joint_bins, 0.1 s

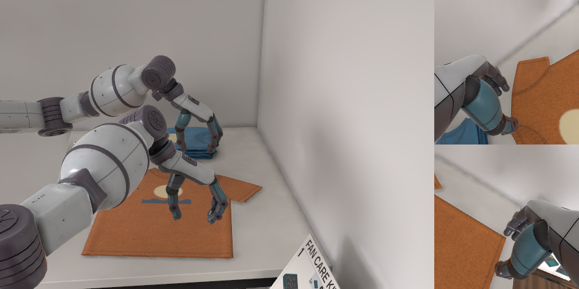R joints 130 40 -85 104 -121 84 -109, 831 -103 109, 0 0 -100, 99 -13 0, 60, tips 22 18 153, 30 98 154, 6 98 154. L joints 101 46 -42 93 55 -85 24, 882 306 107, 0 1 -100, -99 12 0, 61, tips 21 -18 153, 30 -98 154, 6 -99 154. Torso joints 269. Base. Camera 701 -1262 775, 14 91 -39, 99 -14 3

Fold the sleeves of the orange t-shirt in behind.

126 127 127 127 126 127 130 129 128 128 128 128 128 128 128 128 128 127 127 127 127 128 130 126 130 128 128 128 128 128 128 128 128 128 128 128 128 128
